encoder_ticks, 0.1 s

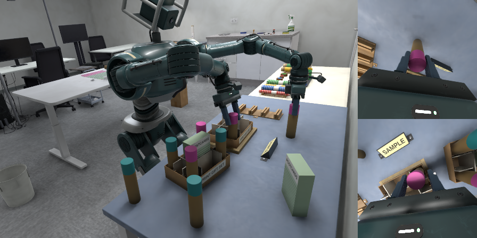R joints 105 11 -105 115 -99 81 -61, 384 2 132, 32 -8 -94, -26 -97 -1, 52. L joints 100 30 -107 70 102 -81 52, 574 204 128, 0 0 -100, 25 -97 0, 37. Torso joints 322. Base. Camera 708 -789 527, -55 73 -41, 82 57 -8
3248,2170,849,3351,924,2973,1358,52,3181,2390,827,2839,3209,1123,2635,37,322,0,0,2048

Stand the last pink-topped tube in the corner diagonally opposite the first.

3255,2172,857,3352,933,2977,1354,52,3187,2391,830,2840,3211,1116,2635,35,322,0,0,2048
